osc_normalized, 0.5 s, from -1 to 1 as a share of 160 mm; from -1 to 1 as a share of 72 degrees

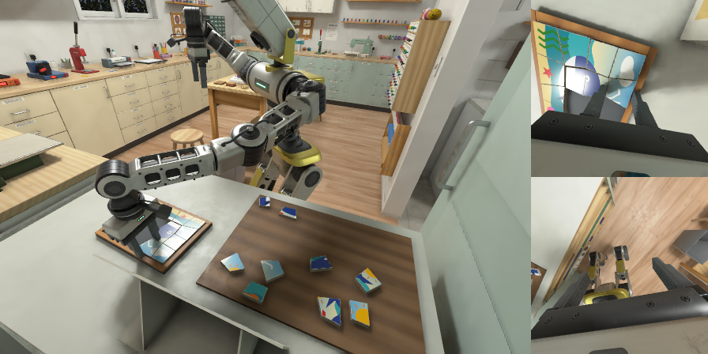R 298 -167 296, 0 0 -100, 0 -100 0, 110. L 591 339 30, -7 -6 -100, 78 62 -9, 45. Base. Camera 533 826 510, -40 -73 -55, -89 46 4

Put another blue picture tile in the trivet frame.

[0.000, 0.000, 0.000, 0.000, 0.000, 0.000, -1.00, -0.018, -0.007, 0.105, 0.001, 0.001, -0.007, 0.19, 0.000, 0.000, 0.000]
